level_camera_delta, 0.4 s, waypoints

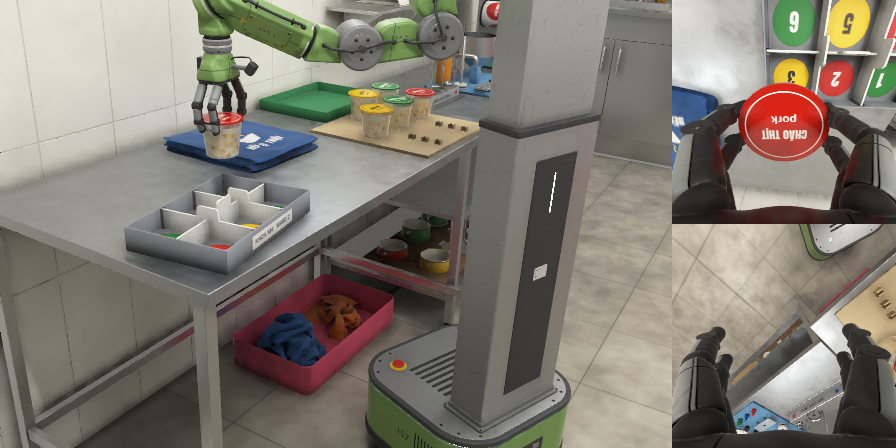R 623 401 2160, 0 100 0, -98 0 -22, 126, tips 18 -74 147, 18 74 147, -18 74 147, -18 -74 147. L -235 426 1490, 1 100 1, -41 1 -91, 75, tips 19 48 147, 18 -44 147, -18 -44 147, -18 43 147. Base. Camera 610, 1 40 91, 100 -2 0

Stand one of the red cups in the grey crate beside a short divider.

R500500500500500500500i500500500m500500500 L473510391499500501485t500484499i500528495m500527495r500473495 B500500500
